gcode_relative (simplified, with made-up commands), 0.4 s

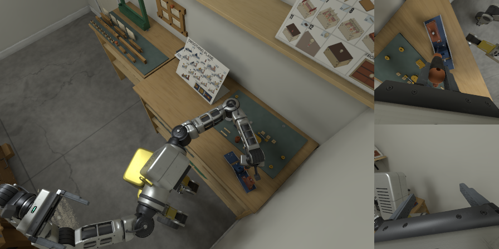R -39 -273 683, 97 6 -24, 8 -99 7, 110. L 416 245 185, -2 12 -99, -96 -27 -1, 31. Base. Camera 314 -164 1321, -23 41 -88, 93 37 -7

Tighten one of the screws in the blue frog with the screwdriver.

T2 G91 G1 X1.1 Y-0.8 Z-4.0 A-0.3 B0.3 C-7.8 S0.4
